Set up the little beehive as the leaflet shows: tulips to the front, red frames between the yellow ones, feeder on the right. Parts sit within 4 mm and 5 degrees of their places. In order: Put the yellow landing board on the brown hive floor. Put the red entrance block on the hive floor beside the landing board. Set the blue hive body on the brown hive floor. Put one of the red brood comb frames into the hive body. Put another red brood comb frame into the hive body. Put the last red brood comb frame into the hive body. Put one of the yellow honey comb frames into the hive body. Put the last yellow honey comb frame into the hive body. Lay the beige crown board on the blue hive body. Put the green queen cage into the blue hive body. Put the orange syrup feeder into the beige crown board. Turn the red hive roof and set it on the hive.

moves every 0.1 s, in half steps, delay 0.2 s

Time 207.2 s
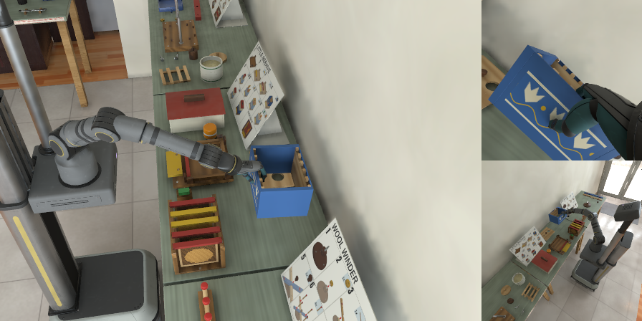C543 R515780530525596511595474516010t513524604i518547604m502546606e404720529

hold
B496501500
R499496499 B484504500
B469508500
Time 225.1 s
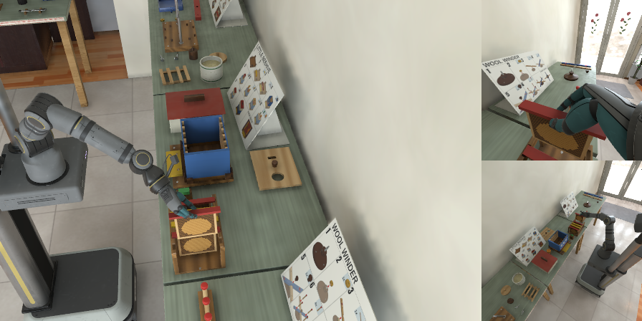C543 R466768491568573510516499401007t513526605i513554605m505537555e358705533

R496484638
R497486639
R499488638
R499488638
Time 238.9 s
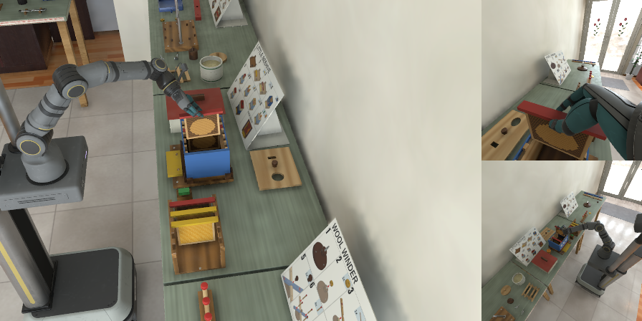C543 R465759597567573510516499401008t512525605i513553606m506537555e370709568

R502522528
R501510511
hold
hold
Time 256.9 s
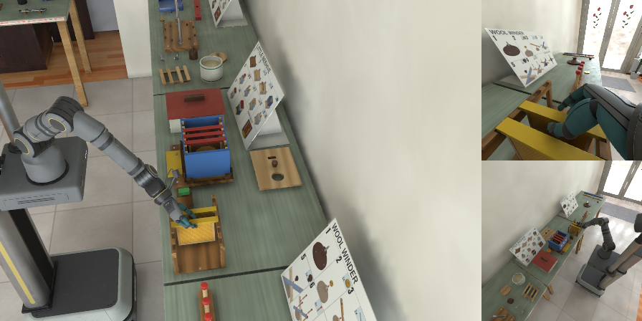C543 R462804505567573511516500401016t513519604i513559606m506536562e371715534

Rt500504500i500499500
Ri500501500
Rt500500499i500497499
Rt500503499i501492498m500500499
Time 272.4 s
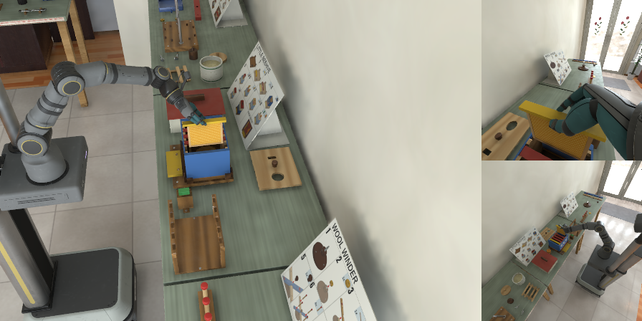C543 R468762586567573511516500401008t513525604i513553605m505537554e367706568

R500504494501502499500
R500520494
R500540494
R500564497
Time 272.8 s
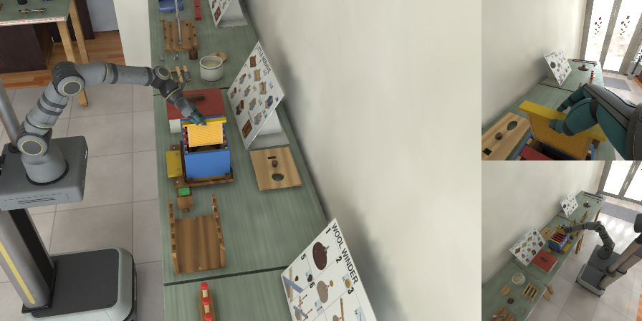C543 R468763585568573511516500401008t513525604i513553605m505537554e367706568

R500584497
R500594500
R499596499
R499584499
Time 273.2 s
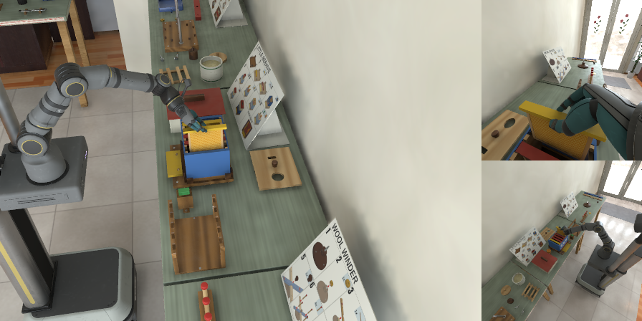C543 R469774585568573511516500401008t513525604i513553605m505537554e370709569

R499572499
R499556499
R500540497
R500524497
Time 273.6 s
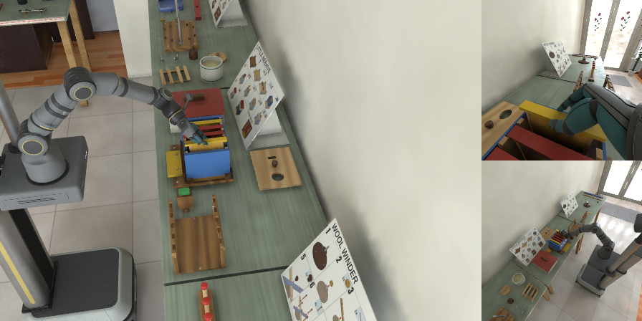C543 R468788585568573511516500401008t513525604i513553605m505537554e375714571

hold
R500502500
hold
hold
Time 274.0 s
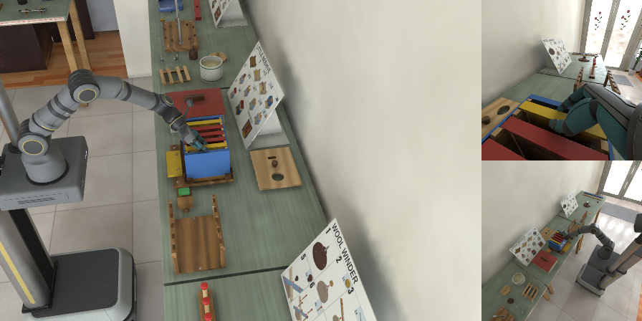C543 R468792585568573511516500401008t513525604i513553605m505537554e376715571

Rt501506499i501494499
Rt500502500i500498500
Rt500499500i500501500
Rt500498500
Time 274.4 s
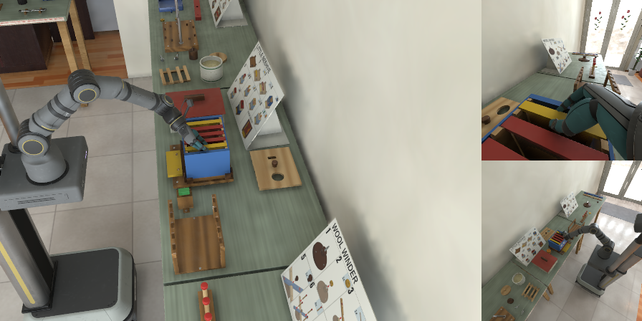C543 R468792585568573511516500401008t513525605i513554606m505537554e376715571

Rt500498500i500502500
Rt500497500i500503500
hold
Ri500503500
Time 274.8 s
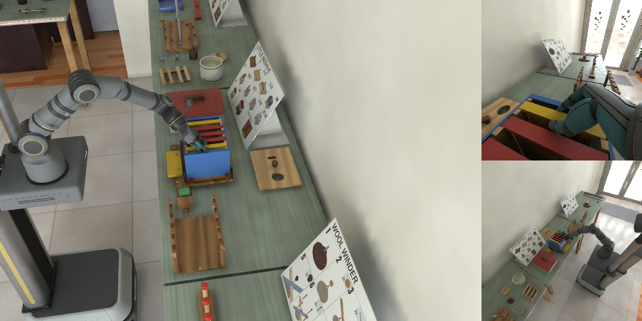C543 R468792585568573511516500401011t512523605i513555606m505537554e376715571

R500500497i500504500
hold
R500498497
R500482497i499505500
R501466499
R501450499
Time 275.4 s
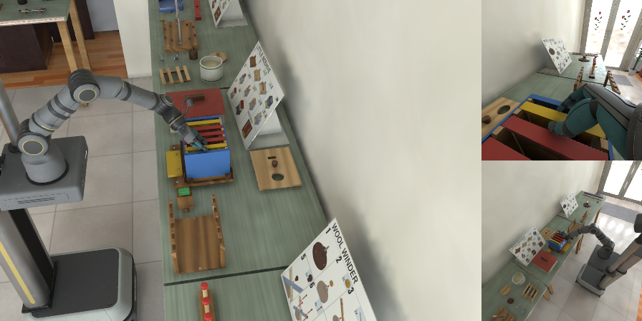C543 R468791585568573511516500401013t512521605i513557605m505537554e376715571

R500444500i500501500m500500503
R500458500i500498500m500500505
R500476500m500500505
Rm500500505
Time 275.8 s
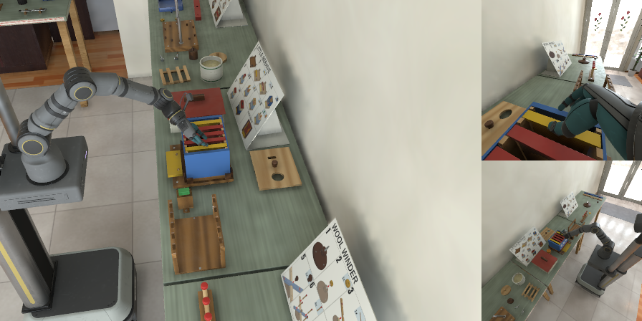C543 R468783585568573511516500401015t512521605i512560605m505537557e373712570

Rm500499503
Rm500500502
Rm500500502
Rt500499500i500501501
Rt500493501i501509501m499501510
Rt500482501i500519501m499508527
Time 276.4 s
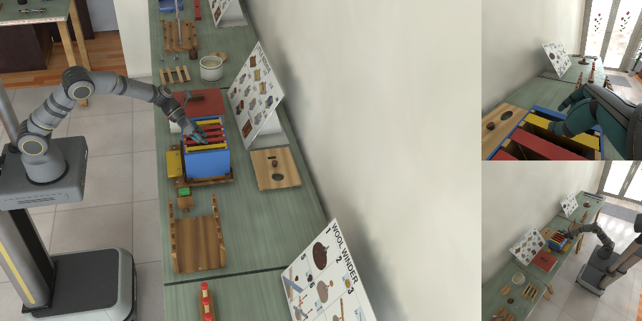C543 R468782585568573511516500401015t512521605i512559606m505536562e373711570

Rt500474499i502525499m498532539
Rt501476498i505521498m499550532
Rm499544515
Rm500525502
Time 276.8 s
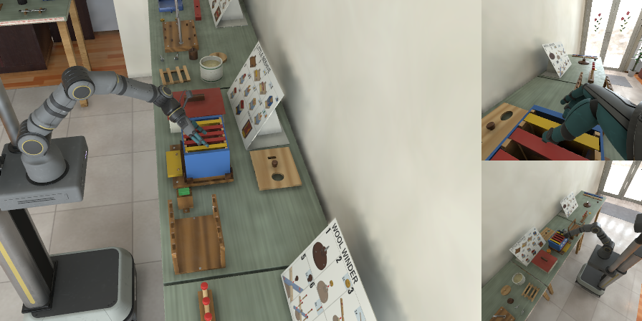C543 R468782585568573511516500401066t512497605i515585605m504564603e373711570

Rm500509499
hold
hold
B503499500
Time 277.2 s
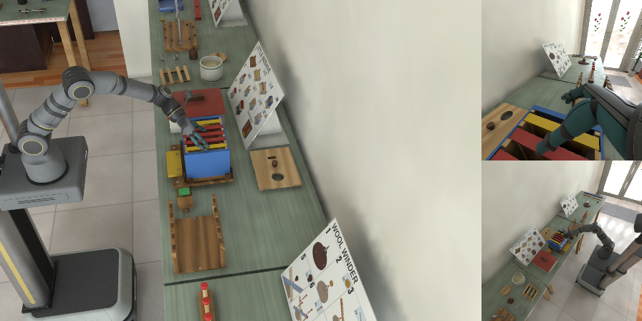C543 R468782585568573511516500401081t513490603i518587605m503589605e373711570

B513498500
R503500497 B527496500
B541494500
B552492501
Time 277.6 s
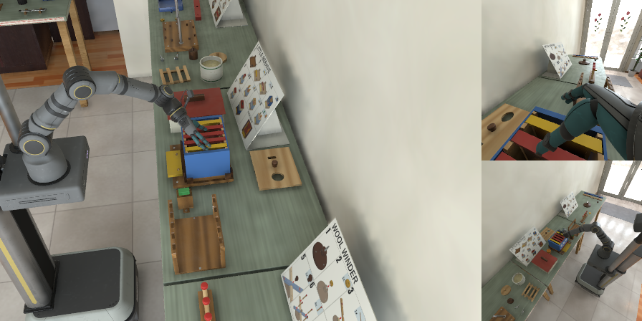C543 R473782585568572511516500401081t513490603i518587605m503589605e378711570

B558492501
B561491501
B559491500
B554492500
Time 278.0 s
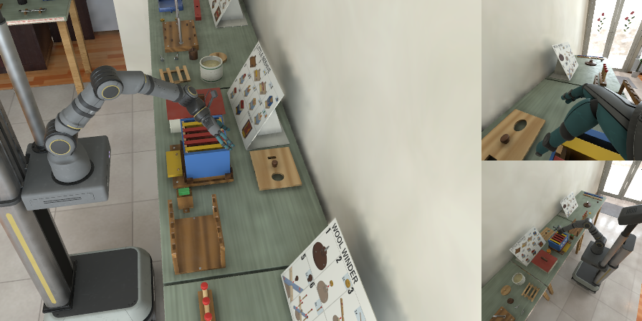C543 R497782586568573511516500401081t513490603i518587605m503589605e402711570

B544494500
B532495500
B518497500
hold
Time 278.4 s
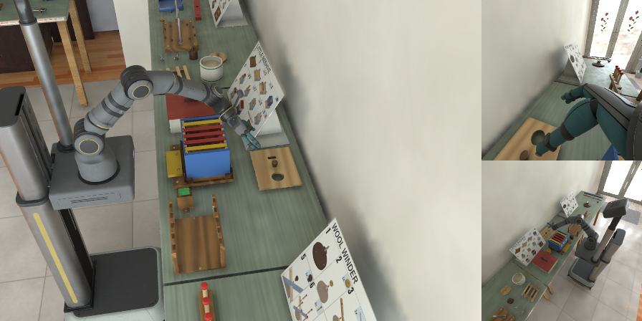C543 R518783586568573511516500401081t513490603i518587605m503589605e421711571

hold
hold
hold
hold
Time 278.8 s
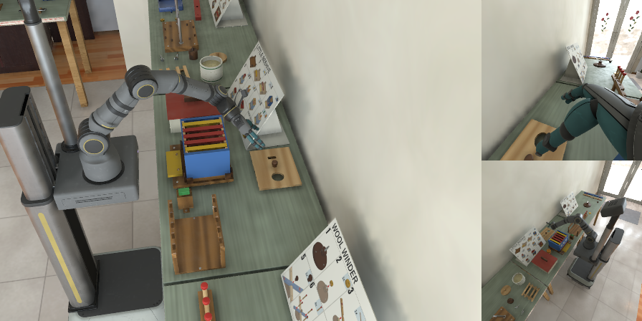C543 R518782586568573511516500401081t513490603i518587605m503589605e423711571

hold
hold
R512506505500492500500t500509501i500495500m500495500
R522516511500482500500t500515501i500489500m500489500
R529528515500468500500t499514501i500490500m500488500
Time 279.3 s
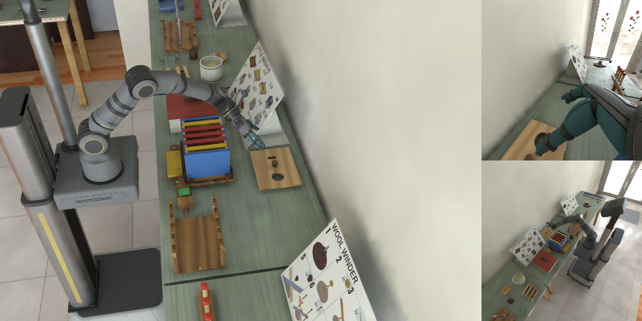C543 R519783586568573512517500401081t513492604i518585605m503588605e423712571

R529536515501458499500t499511500i500494499m500488500
R528538511501452499500t500510500i500493499m500488500
R525538508501450499500t500504500i500491500m500490500
R523536510501450499500t500504500i500496500m500495500
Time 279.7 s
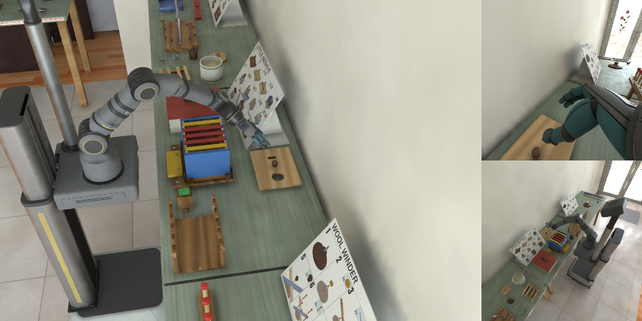C543 R523788590564572525537500407052t513508605i518574606m503572605e425713569

R522536509501450499500t500499500m500499500
R520536507501450499500t500504500i500498500m500499500
R520536507501448499500t500501500
R519536506500448500500t500502500i500498500
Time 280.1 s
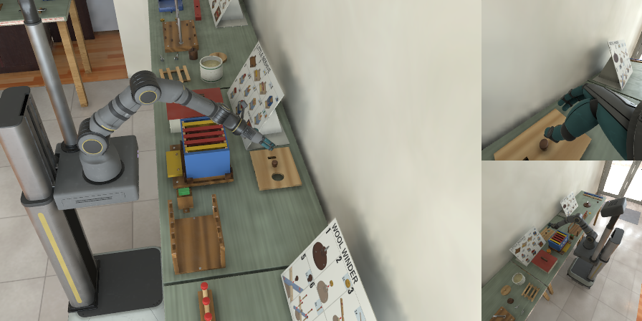C543 R527794592555572543562500421045t513511605i518569606m504568605e427715566

R519536509501448501500t500506499i500495499m500497499
R519536509501448501500t500500499i500499500m500499500
R522536509503450500500t500499500
R523536507501450499500
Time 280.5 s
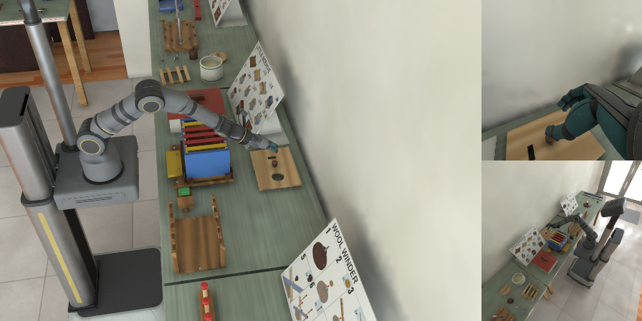C543 R530800594540572557582500443037t513515604i518564605m504565605e431720558

R523536507503450497500
R523540507503448497500
R523544504504450498500
R521548503503458500500
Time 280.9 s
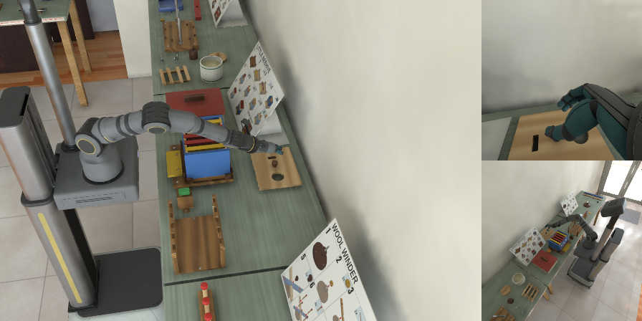C543 R533807597521572566595500469041t513513605i518566606m504566605e437733545

R516548500501470499500
R510536501501482499500
hold
hold
